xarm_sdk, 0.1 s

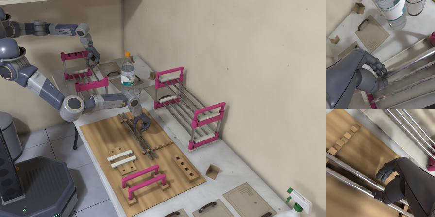R 603 -362 791, -28 0 -96, 96 1 -28, 27, tips 15 26 124, 24 68 126, 6 68 125, -10 40 66, -22 39 59. L 522 170 937, -41 0 -91, -91 0 41, 10, tips 15 -31 125, 25 -56 126, 7 -57 126, -10 -43 56, -22 -42 51. Base. Camera 61 -1446 1868, 43 67 -61, 86 -50 6
right.set_servo_cartesian([603.3, -361.9, 791.0, -164.0, -0.1, 90.4])
right.set_gripper_position(238)
right.move_thumb(15.0, 25.9, 124.5)
right.move_index(23.7, 67.8, 125.7)
right.move_middle(6.0, 67.6, 125.0)
right.move_ring(-9.8, 39.9, 65.9)
right.move_little(-21.7, 38.6, 59.3)
left.set_servo_cartesian([521.7, 169.5, 937.3, 156.0, 0.0, -89.9])
left.set_gripper_position(91)
left.move_thumb(15.2, -31.5, 125.1)
left.move_index(24.5, -56.0, 126.3)
left.move_middle(6.8, -57.4, 125.6)
left.move_ring(-10.4, -43.1, 55.7)
left.move_little(-22.1, -42.2, 50.6)
base.move(0.0, 0.0, 0.0)

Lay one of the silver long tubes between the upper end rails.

right.set_servo_cartesian([603.1, -361.1, 789.6, -164.1, -0.1, 90.5])
right.set_gripper_position(236)
right.move_thumb(15.2, 25.9, 124.5)
right.move_index(23.7, 67.3, 125.7)
right.move_middle(6.0, 67.5, 125.0)
right.move_ring(-9.8, 39.9, 66.0)
right.move_little(-21.5, 38.6, 59.4)
left.set_servo_cartesian([521.8, 170.0, 936.2, 156.0, 0.0, -89.9])
left.set_gripper_position(132)
left.move_thumb(15.1, -29.1, 125.0)
left.move_index(24.5, -59.6, 126.3)
left.move_middle(6.8, -61.5, 125.6)
left.move_ring(-10.6, -43.3, 55.6)
left.move_little(-21.7, -42.2, 50.5)
